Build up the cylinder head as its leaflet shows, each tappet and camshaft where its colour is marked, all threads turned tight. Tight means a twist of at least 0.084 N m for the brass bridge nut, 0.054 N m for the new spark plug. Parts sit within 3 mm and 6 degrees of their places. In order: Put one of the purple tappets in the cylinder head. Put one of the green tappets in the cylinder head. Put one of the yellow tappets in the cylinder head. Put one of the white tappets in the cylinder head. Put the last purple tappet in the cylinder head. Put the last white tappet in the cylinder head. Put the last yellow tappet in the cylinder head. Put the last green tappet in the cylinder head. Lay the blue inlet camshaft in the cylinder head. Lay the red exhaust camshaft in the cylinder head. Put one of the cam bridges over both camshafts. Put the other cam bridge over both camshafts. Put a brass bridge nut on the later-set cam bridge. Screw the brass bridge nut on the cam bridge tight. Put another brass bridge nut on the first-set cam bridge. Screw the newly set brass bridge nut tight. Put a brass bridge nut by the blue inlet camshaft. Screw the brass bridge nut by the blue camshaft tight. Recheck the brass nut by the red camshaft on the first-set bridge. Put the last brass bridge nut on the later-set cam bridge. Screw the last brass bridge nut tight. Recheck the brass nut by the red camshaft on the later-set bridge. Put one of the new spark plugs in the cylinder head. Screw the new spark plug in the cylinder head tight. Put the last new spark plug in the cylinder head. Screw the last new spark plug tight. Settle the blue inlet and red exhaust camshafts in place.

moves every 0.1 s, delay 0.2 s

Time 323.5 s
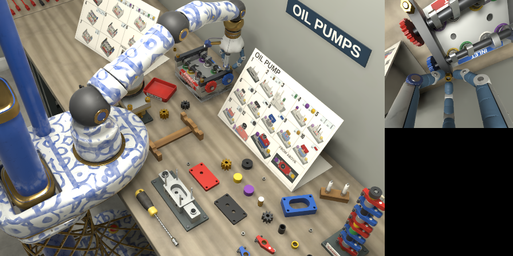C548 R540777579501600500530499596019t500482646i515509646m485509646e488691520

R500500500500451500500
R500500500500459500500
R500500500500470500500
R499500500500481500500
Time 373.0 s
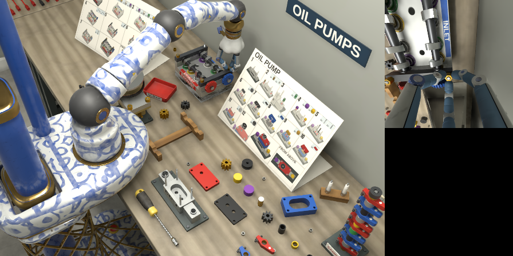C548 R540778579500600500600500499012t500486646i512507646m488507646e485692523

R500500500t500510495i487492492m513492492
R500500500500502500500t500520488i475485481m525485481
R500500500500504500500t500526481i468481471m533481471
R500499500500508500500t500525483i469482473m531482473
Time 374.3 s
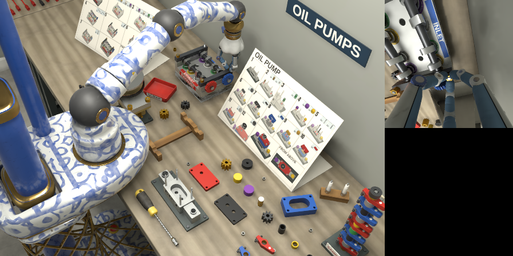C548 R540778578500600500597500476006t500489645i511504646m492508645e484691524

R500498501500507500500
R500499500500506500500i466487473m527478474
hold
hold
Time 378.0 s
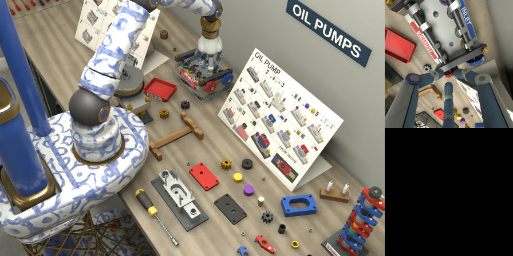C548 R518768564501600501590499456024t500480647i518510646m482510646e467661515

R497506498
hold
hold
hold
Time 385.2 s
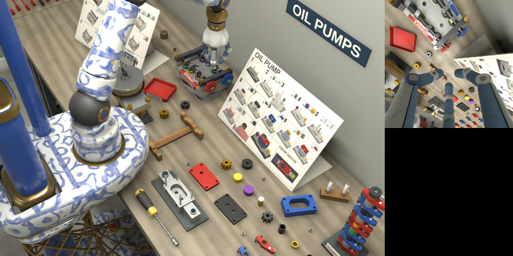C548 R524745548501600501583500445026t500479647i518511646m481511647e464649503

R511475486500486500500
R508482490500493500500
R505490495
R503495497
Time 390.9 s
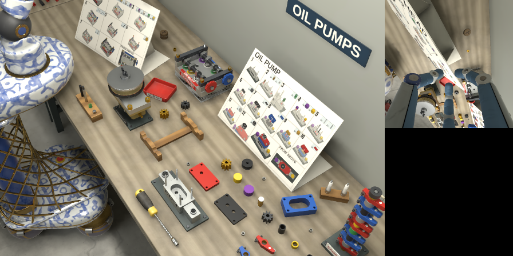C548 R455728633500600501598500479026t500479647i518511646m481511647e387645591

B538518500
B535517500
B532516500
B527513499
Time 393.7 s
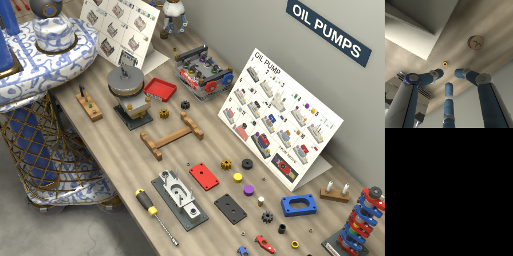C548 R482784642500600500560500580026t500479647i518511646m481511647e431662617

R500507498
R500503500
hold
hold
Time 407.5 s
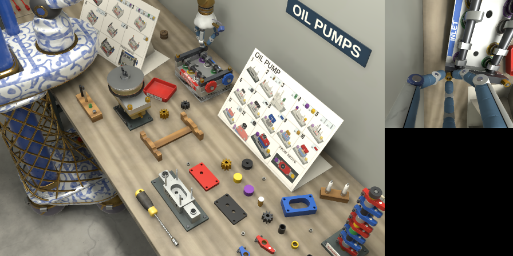C548 R515777615500600501402500478014t500485646i514508646m487508646e448679584

R500499500500503500500t500499500i501500500m503498500
R500500500500513500500t500503498i496498498m503498498
R500500500500524500500t500509496i490494494m509495494
R500500500500539500500t500510495i488493493m511493492
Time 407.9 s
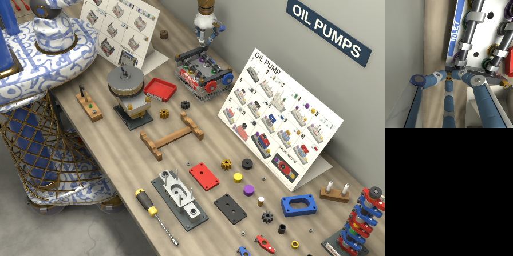C548 R515777615500600501403500477011t500486647i512507647m490506647e448679584

R500500500499551500500t500510495i487493492m512492492
R500499500499556500500t500511495i486492492m513492492
R500499500500556500500t500512494i485492491m514491491
R499499499500556500500
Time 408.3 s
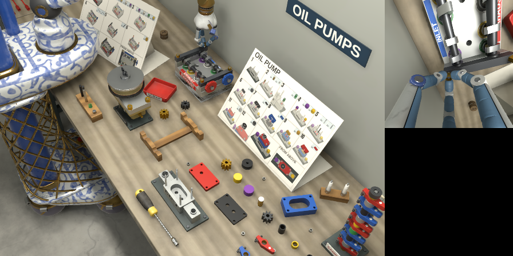C548 R515777615500600500406500533008t500487646i511506646m491506646e447678588

R499499499500556500500
R499499500499557500500
R499499500499557501500
R499499500500557500500
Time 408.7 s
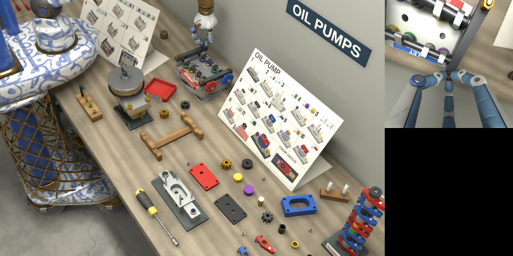C548 R515777615501600501464500593007t500488646i510506646m491506646e446675593

R499499500500556500500
R499499500500557500500
R499499500500556500500
R499499500500556501500
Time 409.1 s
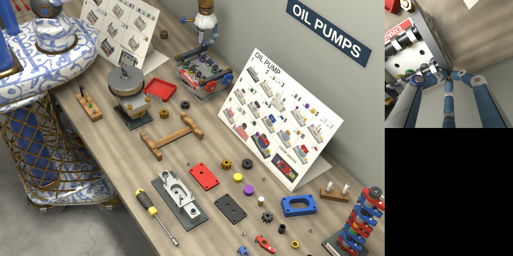C548 R515777614501600500549500587007t500488646i510506646m491506646e445675600

R499499500500557501500
R499499500500556500500
R499499501500556500500
R499499501500557500500
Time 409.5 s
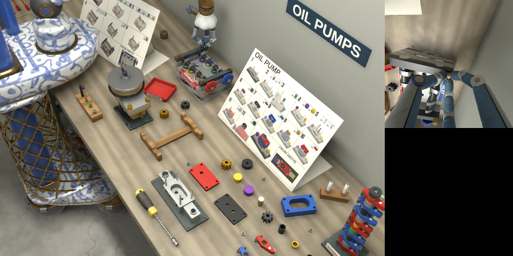C548 R515777614500600500598500519007t500488646i510506646m491506646e444675606

R500499501500554500500
R500499501500542500500
R500498501500527500500
R500498501500514500500
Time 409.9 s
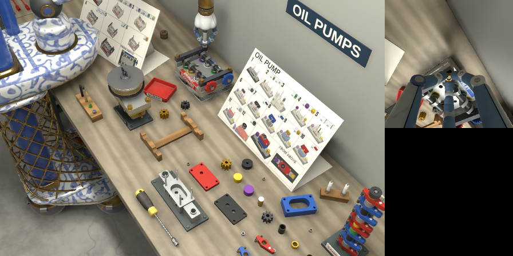C548 R515777614500600501579500438007t500488646i510506646m491506646e443676611

hold
hold
R500499501500498500500t500509496i489494494m512493493
R500499501500496500500t500503499i496498498m504498498
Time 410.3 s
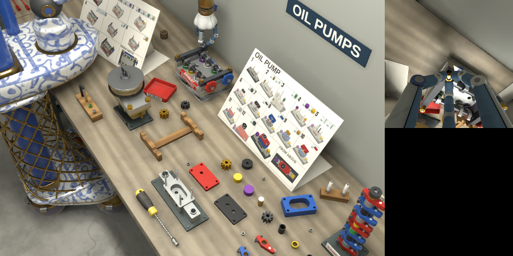C548 R515777614500600500560500420007t500488646i510507646m490506646e442676613

R500499500500489500500t500499500i501500500m499500500
R500499500500480500500t500498500i501500500m499500500
R500500500500465500500t500498500i502500500m499501500
R500500500500451500500t500498499i502501499m499501499
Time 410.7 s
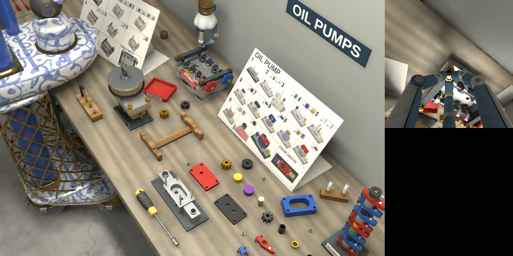C548 R515777614500600500566500425009t500487646i511508646m489507646e443676613

R500500500500446500500t500497499i503501499m499502499
R499500500500445500500t500498500m499502499
R499500500501444500500i501500500
R500500500501445500500m498501500
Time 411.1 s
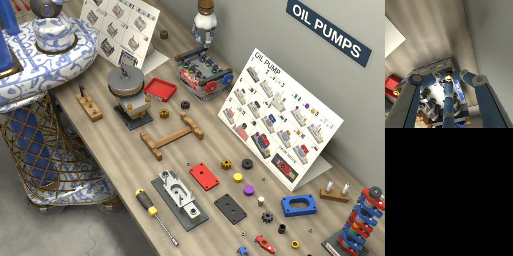C548 R515777614500600500598500482014t500484646i513509646m487507646e443675608

R500499500500446500500i501500501
R500499500500445500500t500499500m498500501
R500500500500445500500
R500500500500445500500
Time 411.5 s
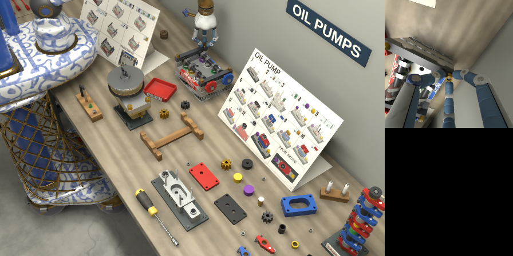C548 R515777615500600500579500562018t500483646i514509646m486509646e445674602

R500500500500445500500
R500500500500445500500
R499500500501445500500
R499500500501445500500
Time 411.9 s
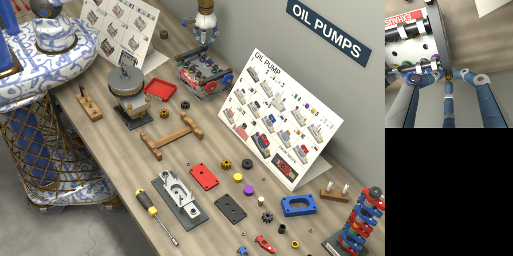C548 R515777615500600500505500600020t500482646i515509646m484509647e446675596

R500500500500445500500
R500500500500445500500i501500500
R500500500500445500500
R500499500500447500500
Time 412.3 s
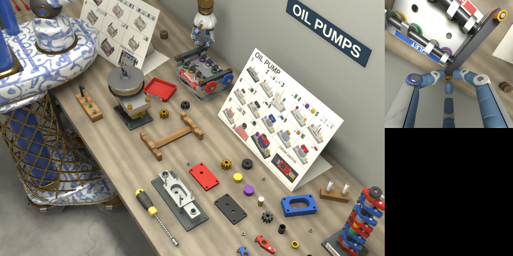C548 R515777615500600500429500570020t500482646i515509646m484509647e447676590

R500499500500457500500
R500500500501469500500
R500500500501481500500
R500500500500490500500
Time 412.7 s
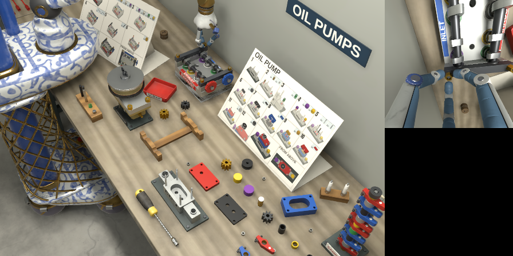C548 R515777615500600500400500500020t500482646i516509646m484509647e448678586

R499500500500496500500
R500500500500499500500
hold
hold
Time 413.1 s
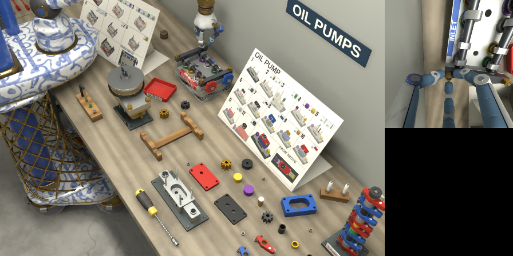C548 R515777615500600500402500481020t500482646i516509646m484509647e448679584

Rt500502500i498499500m503499500
Rt500504500i496498500m505497500
R499499500500501500500
Rt500504500i496498500m505497500
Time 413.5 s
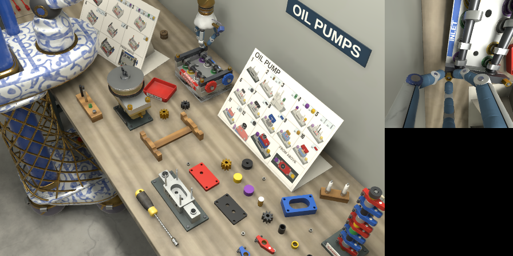C548 R515777615500600500402500481018t500483646i515509646m485509647e448679584

R500500500500501500500t500504500i496498500m505497500
R500500500500504500500t500499500i496498500m505497500
R500500500500513500500t500502499i497498498m504498498
R500500500500524500500t500507496i491495494m510494493
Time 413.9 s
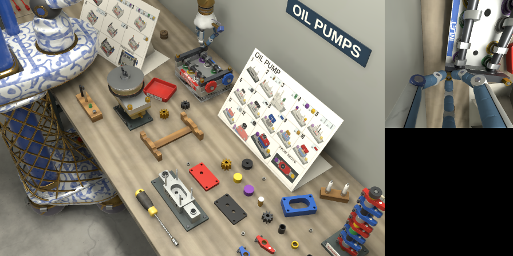C548 R515777615500600500401500483010t500486647i512507647m490506648e448679584

R500500500500538500500t500513493i485492490m515491489
R500500500500550500500t500513493i484492490m516490488
R500499499499555500500m515490490
R500499499499556500500t500512494
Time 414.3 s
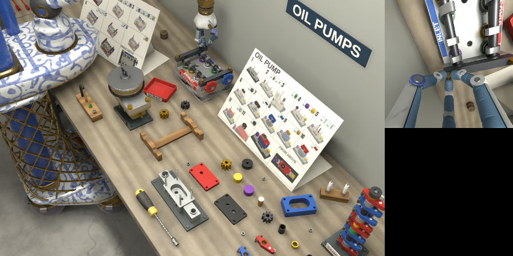C548 R515778615500600501404500529008t500487646i511505646m491505646e447678587

R499499499500555500500
R499499499500555500500
R499499499500556500500
R499499499500556500500
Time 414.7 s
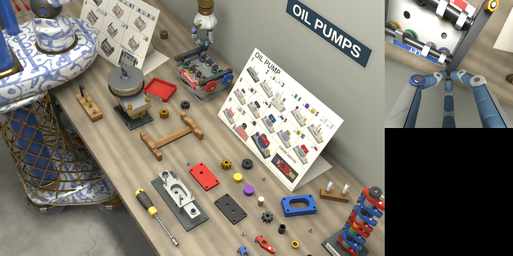C548 R515778615501600501459500591007t500487646i510506646m490505647e446676592

R499499499499555501500
R499499500499555501500
R499499500500555500500
R498499500500555500500m516489489
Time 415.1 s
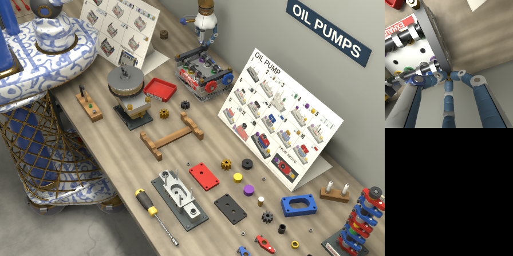C548 R515778615500600500542500591007t500488646i510506646m490506647e445675598

R498499500500556501500
R499499500500556501500
R499499500500555500500
R499499500500555500500
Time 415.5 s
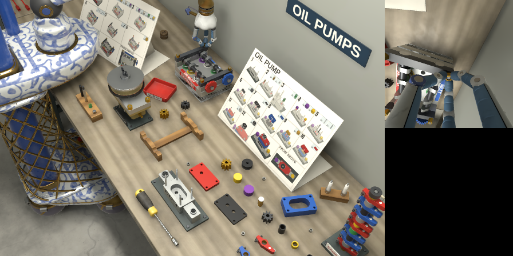C548 R515778614500600500596500528007t500488646i510506646m490506647e444675604

R499499500500556501500
R499499500500553501500
R499499501500541500500
R499499501500527500500
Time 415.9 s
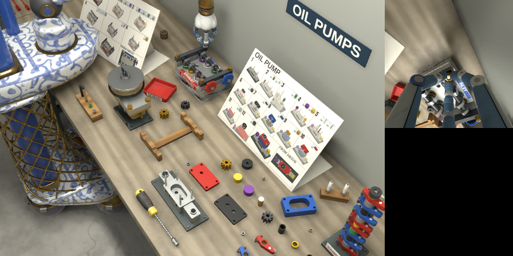C548 R515778614500600501584500446007t500488646i510506646m491505647e443676610

R499499501500514500500
hold
hold
R500499501500498500500t500508496i489493494m513492492
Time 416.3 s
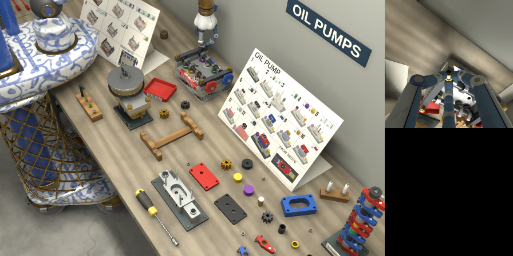C548 R515778614500600501560500420007t500488646i510506646m491505647e443676613

R499499501500496500500t500503499i496498498m505497498
R499499501500489500500t500499500i501500500m499500500
R500499501500480500500t500499500i501500500m499501500
R500498500500465500500t500498499i502500499m499501499
